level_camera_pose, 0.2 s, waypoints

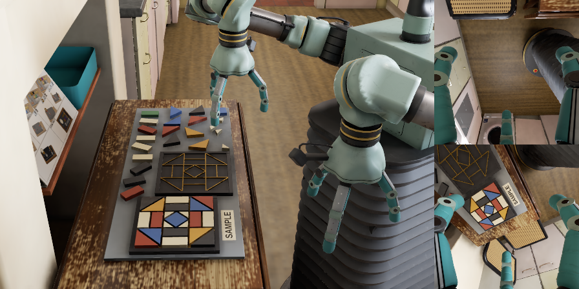R 37 537 1049, 0 100 0, 51 0 -86, 130, tips 0 -73 147, 63 37 147, -63 37 147. L 218 548 678, 0 100 0, -51 0 86, 142, tips 0 82 147, 71 -41 147, -71 -41 147. Base. Camera 1600, 1 52 85, 100 -1 0
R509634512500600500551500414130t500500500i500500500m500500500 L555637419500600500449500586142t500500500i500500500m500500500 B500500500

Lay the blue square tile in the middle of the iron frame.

R509639519500600500553500415115t500507499i491495499m509495499
